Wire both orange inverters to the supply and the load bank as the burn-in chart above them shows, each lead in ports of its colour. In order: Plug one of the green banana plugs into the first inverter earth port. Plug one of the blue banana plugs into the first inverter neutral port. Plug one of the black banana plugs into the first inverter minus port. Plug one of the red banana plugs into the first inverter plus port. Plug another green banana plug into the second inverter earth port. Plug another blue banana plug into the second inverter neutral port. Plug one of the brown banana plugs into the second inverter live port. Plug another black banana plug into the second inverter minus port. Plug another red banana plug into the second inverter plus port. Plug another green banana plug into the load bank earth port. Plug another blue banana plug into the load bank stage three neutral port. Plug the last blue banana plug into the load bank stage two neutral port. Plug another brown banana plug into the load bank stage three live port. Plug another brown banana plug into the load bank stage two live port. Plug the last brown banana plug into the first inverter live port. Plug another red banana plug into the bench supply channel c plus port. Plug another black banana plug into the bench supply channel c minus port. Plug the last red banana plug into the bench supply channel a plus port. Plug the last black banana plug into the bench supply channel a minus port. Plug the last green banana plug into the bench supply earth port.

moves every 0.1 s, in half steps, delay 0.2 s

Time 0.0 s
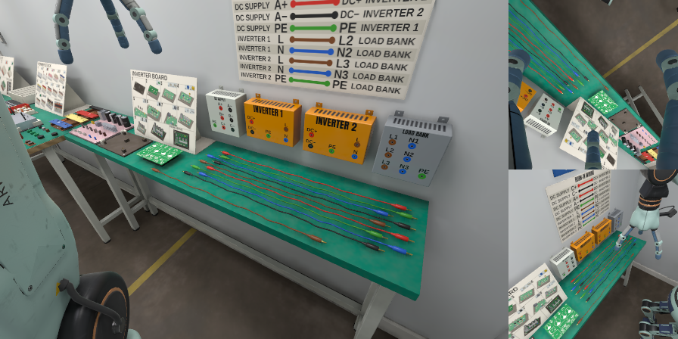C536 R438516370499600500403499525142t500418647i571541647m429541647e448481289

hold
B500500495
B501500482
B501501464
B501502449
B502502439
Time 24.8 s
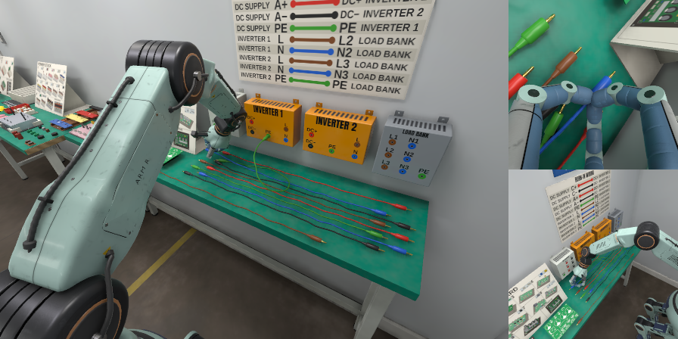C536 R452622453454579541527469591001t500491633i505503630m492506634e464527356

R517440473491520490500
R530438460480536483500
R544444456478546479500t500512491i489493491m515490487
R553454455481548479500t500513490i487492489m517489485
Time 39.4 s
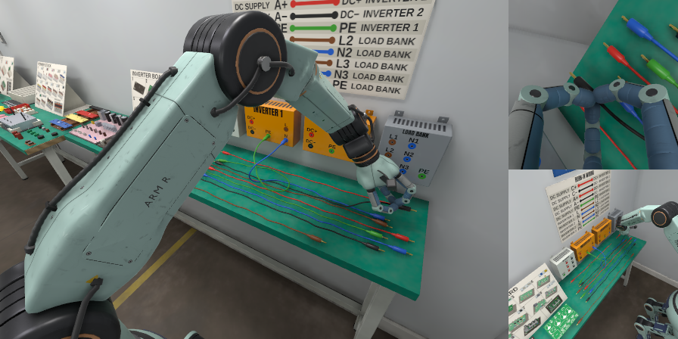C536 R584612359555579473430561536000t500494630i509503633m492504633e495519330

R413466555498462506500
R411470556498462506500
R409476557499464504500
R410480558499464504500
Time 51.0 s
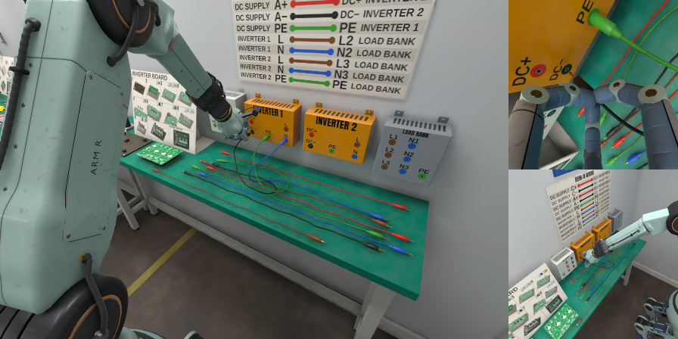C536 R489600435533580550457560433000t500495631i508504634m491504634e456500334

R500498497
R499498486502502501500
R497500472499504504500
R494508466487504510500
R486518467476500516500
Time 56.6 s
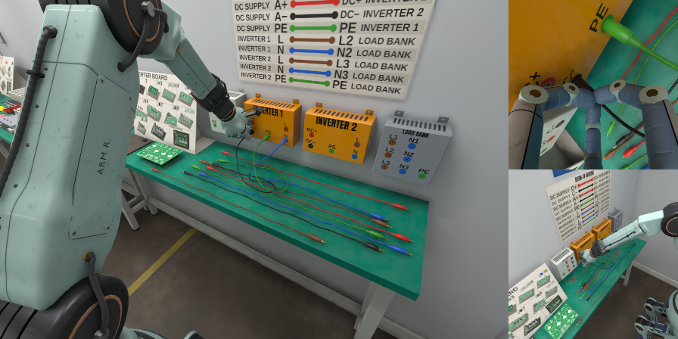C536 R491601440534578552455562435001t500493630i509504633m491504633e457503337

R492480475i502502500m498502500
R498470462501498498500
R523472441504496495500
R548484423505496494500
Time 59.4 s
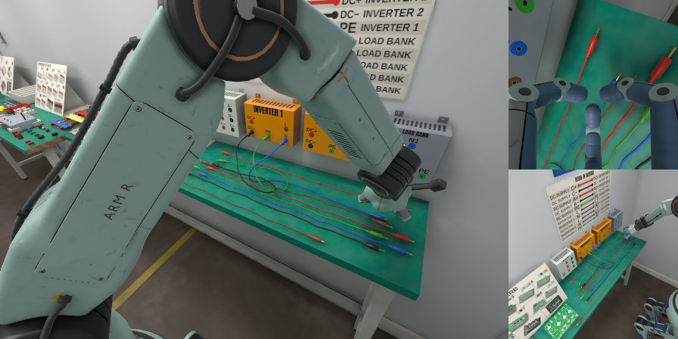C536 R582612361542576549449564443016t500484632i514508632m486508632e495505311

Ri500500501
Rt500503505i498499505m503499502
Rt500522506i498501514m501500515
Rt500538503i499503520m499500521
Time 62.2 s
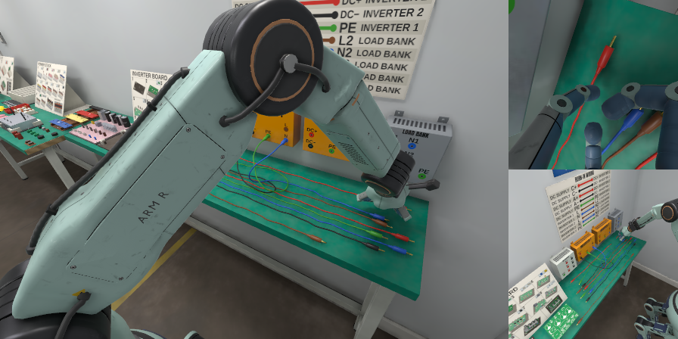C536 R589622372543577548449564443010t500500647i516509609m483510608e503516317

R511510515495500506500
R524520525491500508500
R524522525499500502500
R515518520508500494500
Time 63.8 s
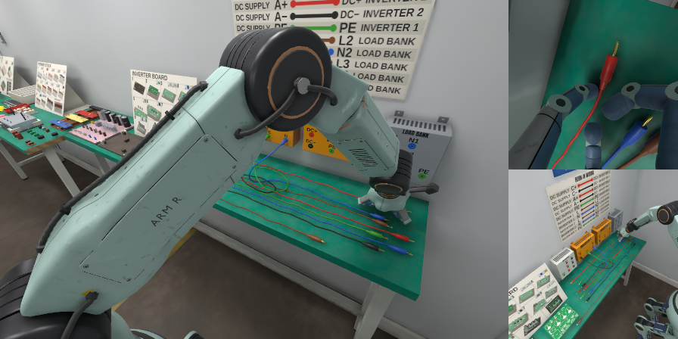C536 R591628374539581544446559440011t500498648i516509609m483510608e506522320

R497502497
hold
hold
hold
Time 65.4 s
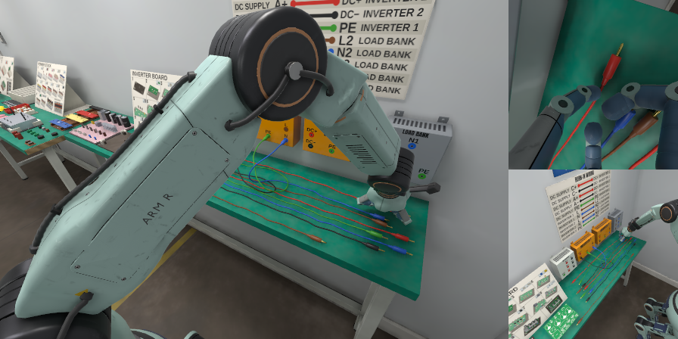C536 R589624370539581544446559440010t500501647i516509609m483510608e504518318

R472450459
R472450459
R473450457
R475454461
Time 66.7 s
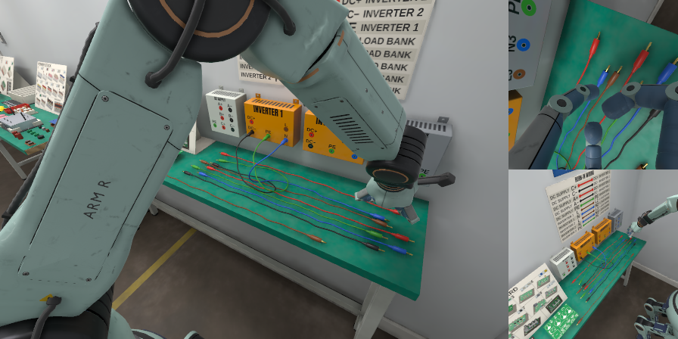C536 R579606355539581544446559440012t500497648i517510611m483510611e491501308

Rt500456493m463521508
Rt500475493m481511499
hold
Rt500496498
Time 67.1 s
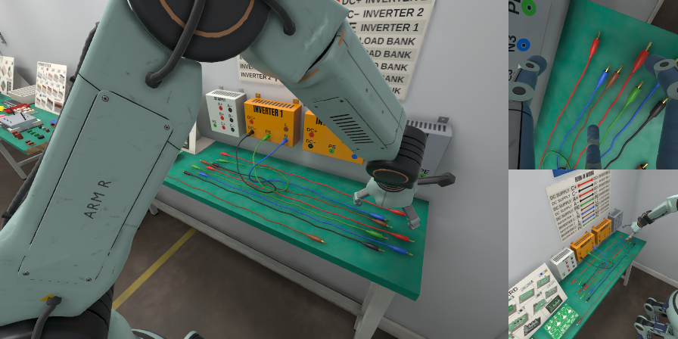C536 R579606355539581544446559439133t500428650i565537648m435537648e491501308

R500500500501502498500t500506499i494497500m507496500
R500500500504508498500t500512499i490494500m511494500
R500500500505516497500t500512500i490494500m510494500
R500502500505528494500t500509499i491495499m509495499
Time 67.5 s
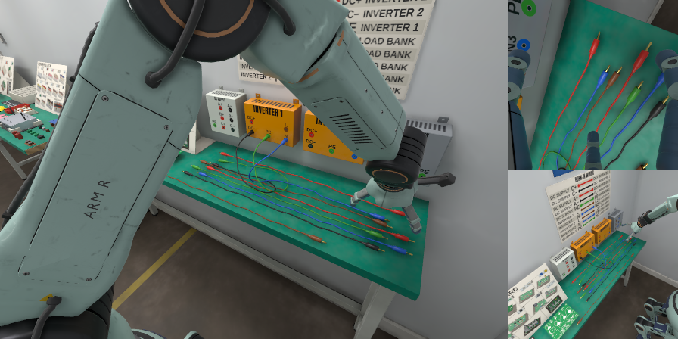C536 R579606355540581544446559440142t500420647i569540647m430540647e490501308

R500502500505534494500t500506500i491495500m510494500
R498504499503530497500t500505500i490495500m510494500
R498504499500526497500t500505500i490494500m511494500
R501502498500524497500t500507500i490494500m510494500
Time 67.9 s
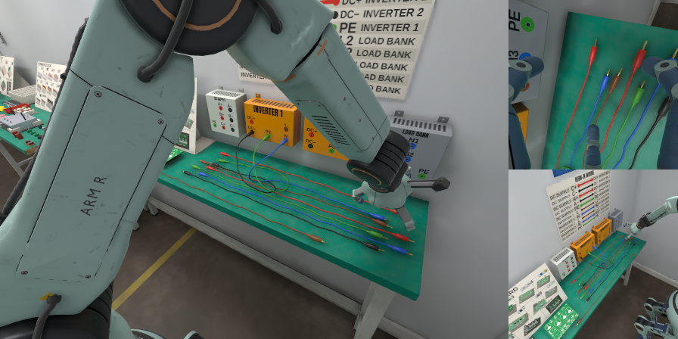C536 R579606355550577539438563454115t500433647i556532647m444533646e488500309

R500500500500522500500t500508500i490494500m510494500
R500502500498522499500t500508500i490494499m510494498
R500502500498522499500t500508500i490494495m510494495
R500502500500522497500t500509500i490494491m510494491
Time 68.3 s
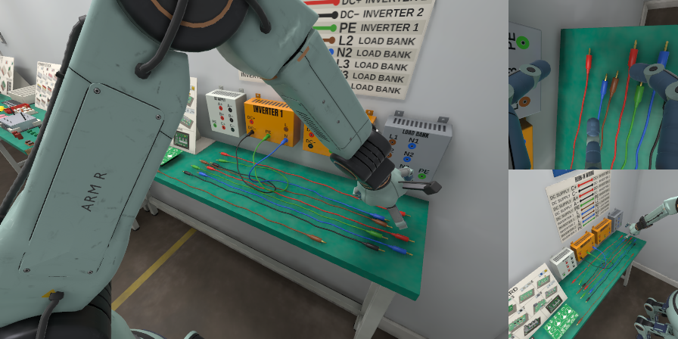C536 R579607354557577529431564466092t500441647i545526647m456526647e486499311

R500502500500520497500t500509500i489493487m512493488
R501502498501522496500t500511495i490494490m510494490
R503502500501526496500t500512491i490495494m509495494
R503502500500532500500t500512488i491495498m509495498
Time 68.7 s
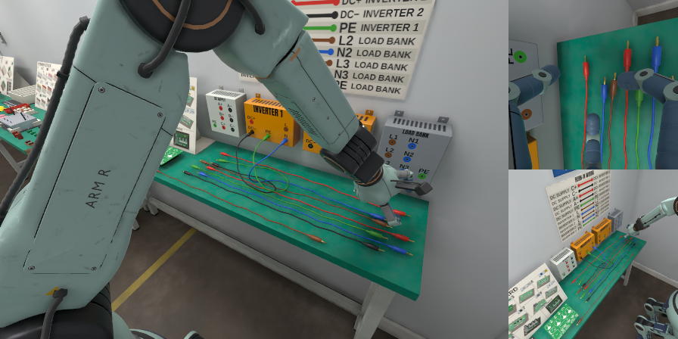C536 R579607354562576519428565477064t500452647i531518638m469518638e485500314

R502502501499536504500t500513490i489494500m511494500
R502502501498532506500t500510494i491495500
R502502501499526507500t500507498i496497500m504498500
R501502498501520506500t500505500i497498500m503498500
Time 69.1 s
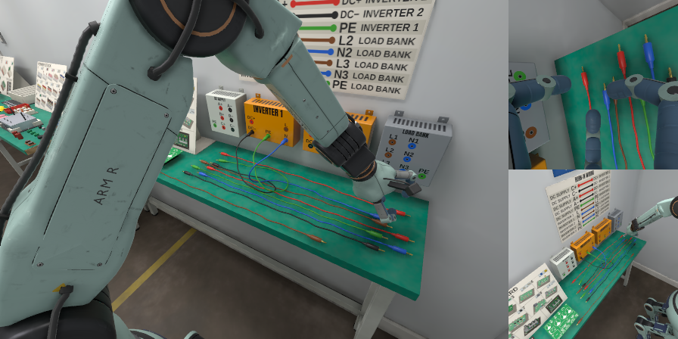C536 R580607354565575507425566493040t500465637i521512633m479512632e485502317

R500500500502514504500t500505500
R500500500500506503500t500505500
Rt500507500
Rt500506500
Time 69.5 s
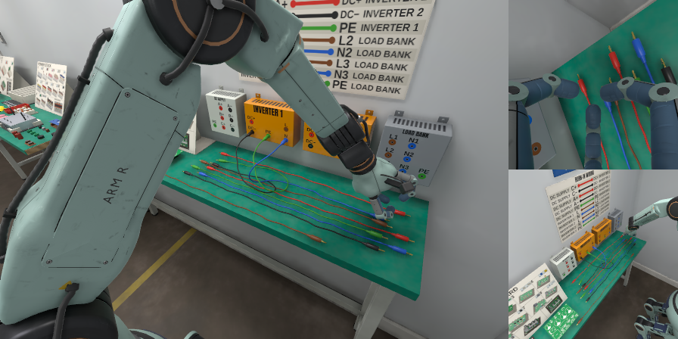C536 R580608353562579495422562508023t500475633i515508633m486508633e486503319

Rt500501499i499500499
R502498504t500502498i496498497m503498497
R507490514501500498500t500502500i500500499m500500499
R511494527501500496500i501500500m499500500
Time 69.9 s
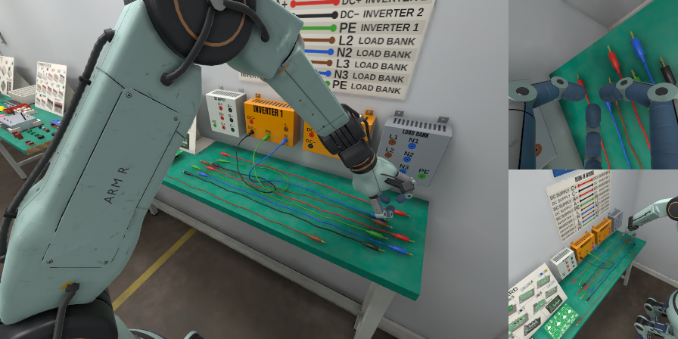C536 R580608353561579494421561508017t500482633i514508633m486508633e486504320

R523526548498500499500
R534556559i501501501m499501501
R536566556499500502500
R531556541
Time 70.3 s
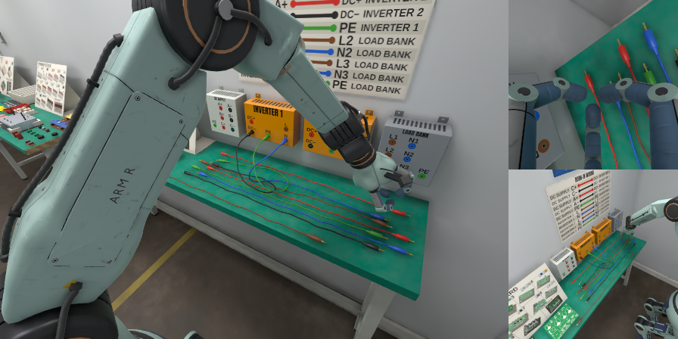C536 R583609359562578494422562508015t500484633i513507632m486507632e489507323

R524540525
R517528514
R508514506
hold
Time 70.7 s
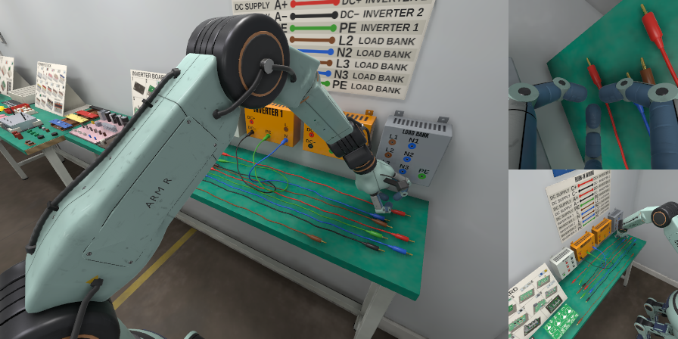C536 R589620368561579493421561508016t500484633i514508632m486508632e497520330

hold
hold
R510512498500504500500
R517524496500508500500
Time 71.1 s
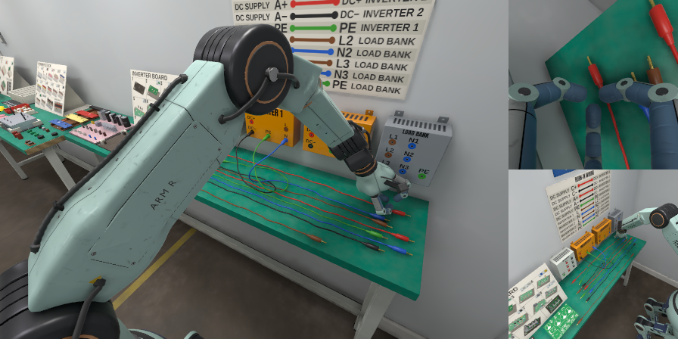C536 R591623369561579494422562508016t500484633i514508632m486508632e498522331

R514528496
R508522499
R504518498
R501516498
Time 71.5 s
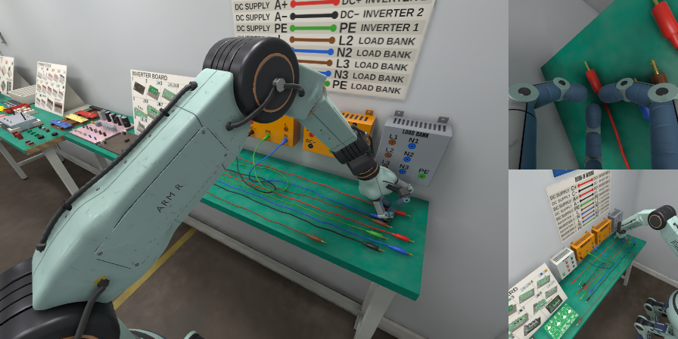C536 R593627369561579492422562510016t500484633i514508632m486508632e500526332

hold
hold
Ri500504501
hold
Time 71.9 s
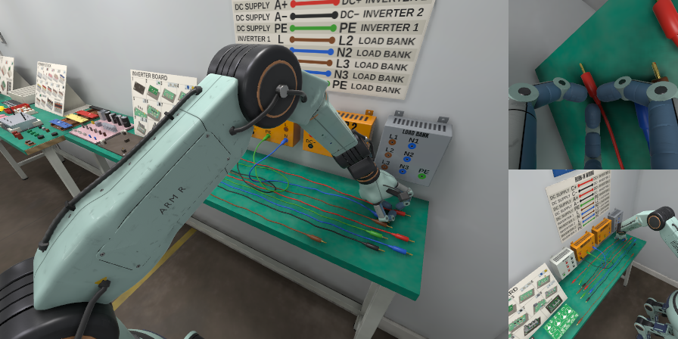C536 R594629369561579492422562510015t500484633i514505632m486507632e501527333

Ri500505501m500502501
Ri500505502
Rt500505500i496501501m504499501
Ri496500501
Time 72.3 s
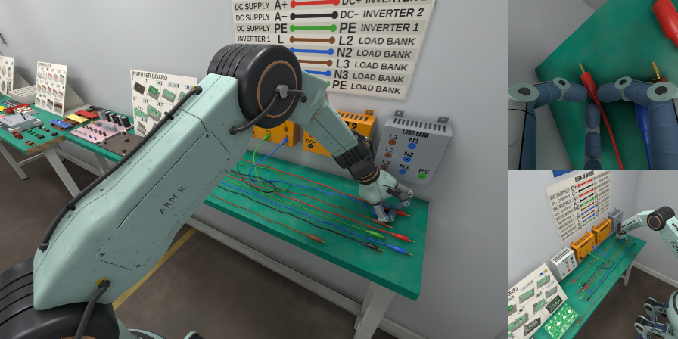C536 R594629369561579492422561510015t500484633i514506632m486507632e501527333

Rt500505500i495499500
Rt500505500i495499500m505498500
Rt500500499i498501499m501500499
Rt500504497i494498496m506498496
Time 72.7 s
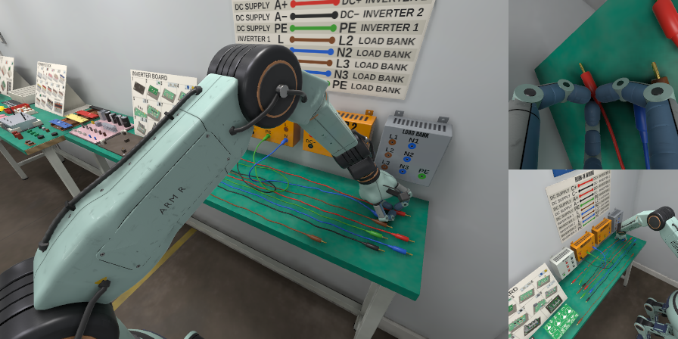C536 R594629369561579492422561510009t500488633i512505633m489505633e501527333

Rt500505497i493498496m506498496
Ri493498496
Rt500503499
hold
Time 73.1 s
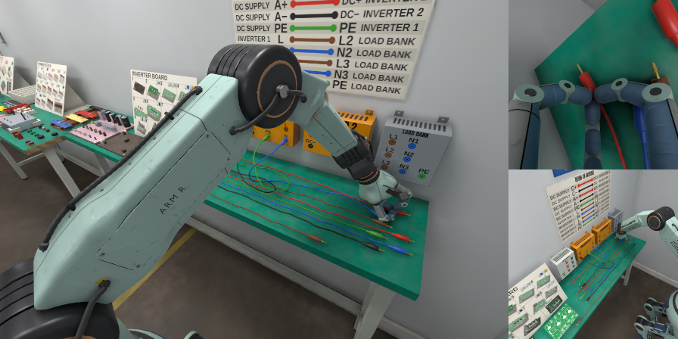C536 R594629369561579492422562510006t500489632i511504632m490505633e501527333

Rt500501499m506498496
Rt500502499i493499497
Ri493498496m507498495
Rt500503499i492498496m508497495
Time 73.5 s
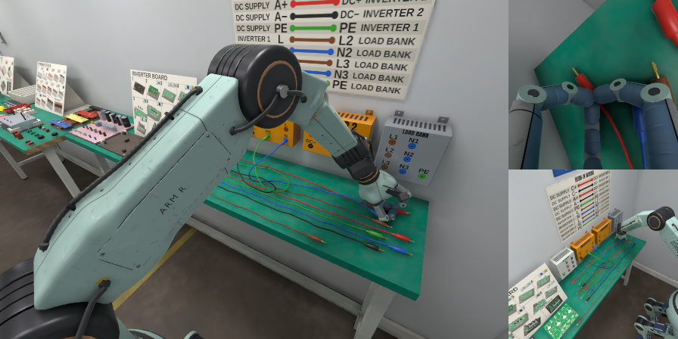C536 R593630369561579492422562510003t500492631i510503632m491504633e501527333

Rt500503498i491498494m509497494
Rt500504498i490497494
R502500501t500504498i490497493m510496493
R500494500i489496492m511496492
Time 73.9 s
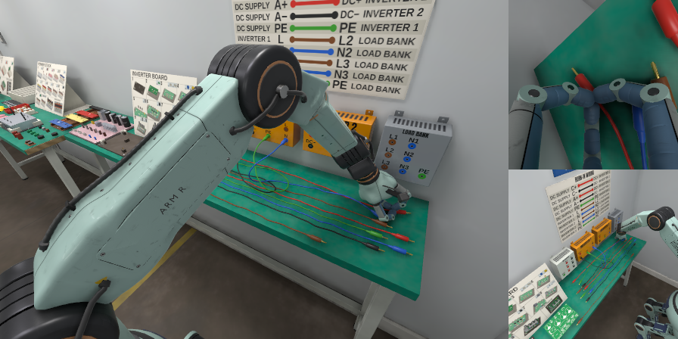C536 R593630369561579492422562510002t500493630i510503632m491503633e501527333

R500486500t500505497i488496492m512495491
R500480497t500506497i488495491m513495491
R498476496t500506496i487495490m513494490
R497472495t500506496i486494490m514494490
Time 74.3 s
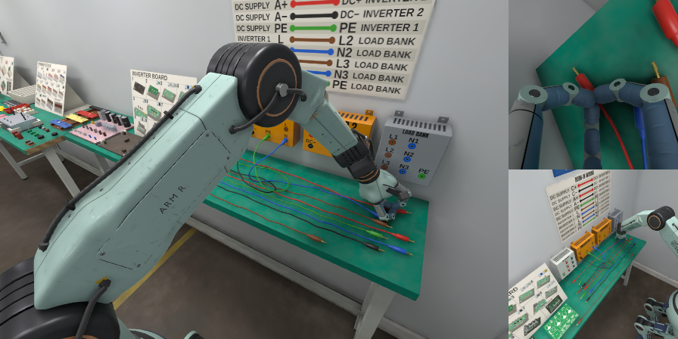C536 R593629369561579492422562510002t500494630i509503632m490503633e500527332

R497478495
R500488497
hold
hold
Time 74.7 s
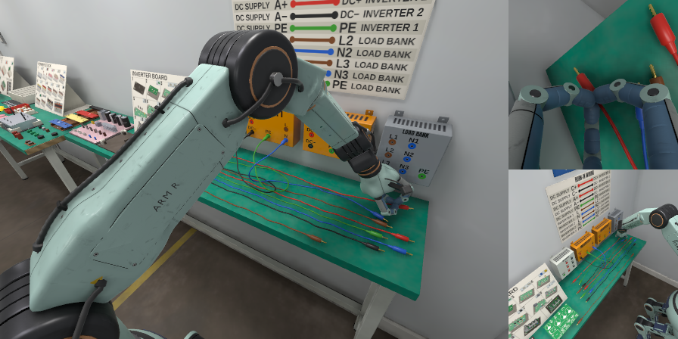C536 R593623368561579492422562510001t500494630i509503632m491503633e499523331

hold
R491478498501500498500
R480456499501498498500
R454444508498488499500
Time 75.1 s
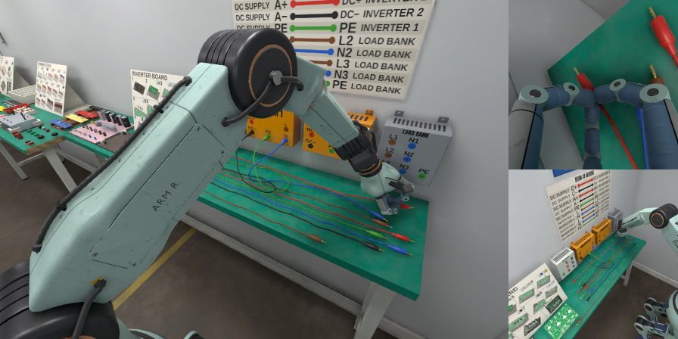C536 R593622367561579492422562510001t500494630i509503633m491503633e499523331

R428440518494478501500
R414446528493472502500t500507495i485493489m515493488
R408456535492470504500t500509494i484493487m517492486
R407464540495470503500t500510493i482492485m518492485
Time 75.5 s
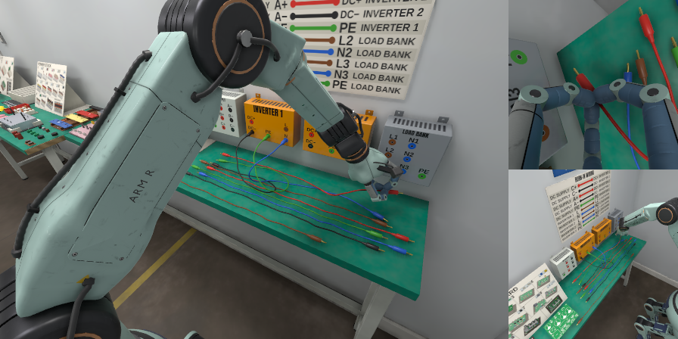C536 R583611369562578496422563503001t500494630i509503633m491503633e490512328

R406468544495470503500i481491484m519491484
R405470546496470502500
R408472548496470502500t500511492
R408474551497468503500
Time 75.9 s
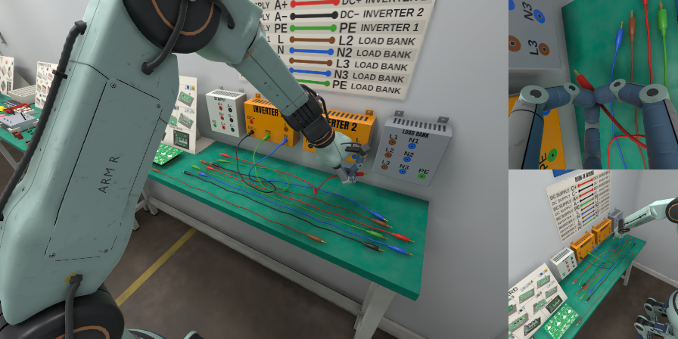C536 R563603378561579507423561482001t500494631i509504633m491503633e478501324

R408474551499468502500
R408474551500468500500
R410476552500468500500
R410478555500468500500
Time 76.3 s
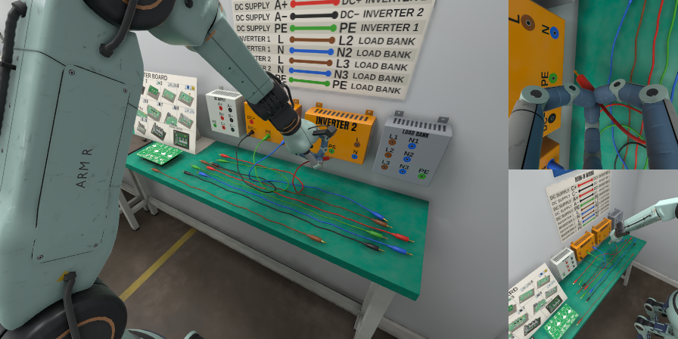C536 R543597390558579519429560463000t500495631i509504633m491504633e468495321

R410478558501468498500
R410478558501468498500
R411480556501468498500
R415482559503468497500
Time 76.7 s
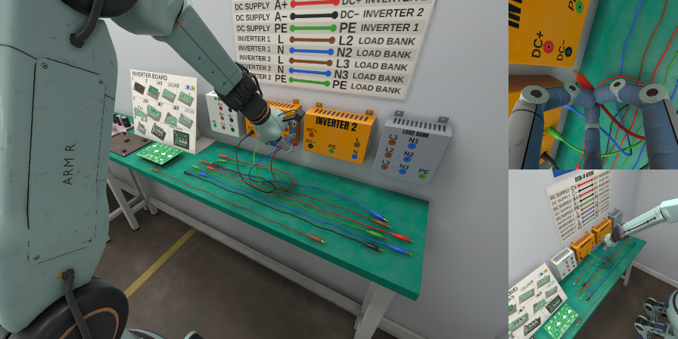C536 R523591402553578532441561448000t500495631i509504633m491504633e461492318

R415482562503466497500
R417484566503466497500
R424490567504468495500t500510493i482491485m518491485
R438498565502472494500t500511492i481490483m519490483
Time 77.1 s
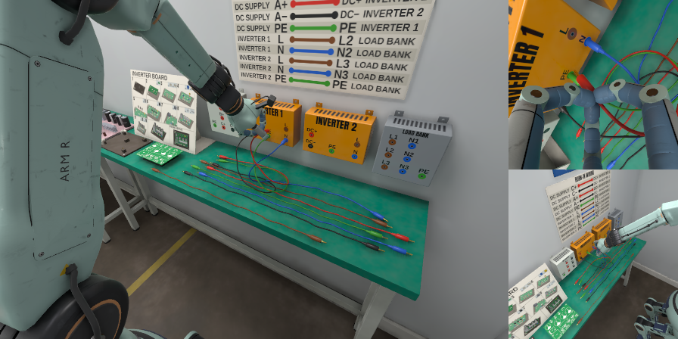C536 R504587416545577545457563436000t500495631i509504633m491504633e456491318

R454506558501476496500
R477512546500486497500t500510493i482491485m518491485
R497516529t500510492i481491484m519491484
R501512514t500510493i482491485m518491485
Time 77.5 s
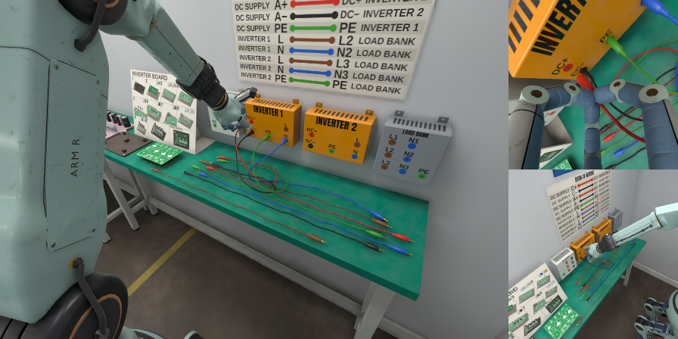C536 R489586431537575555475565428000t500495631i509504633m491504634e455493324

Rt500508495i485493488m515493488
hold
hold
hold
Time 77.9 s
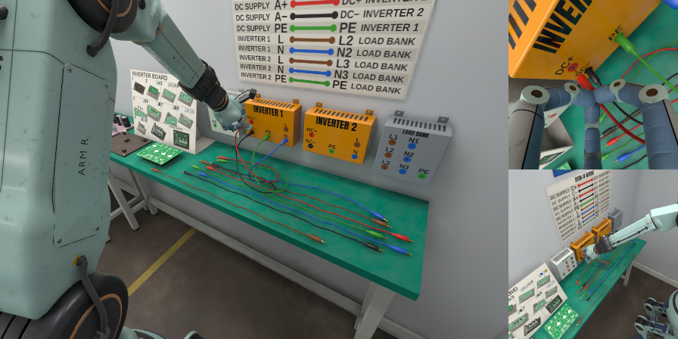C536 R489588434537575555476565428000t500495631i509504634m491504634e455495328

hold
hold
hold
hold
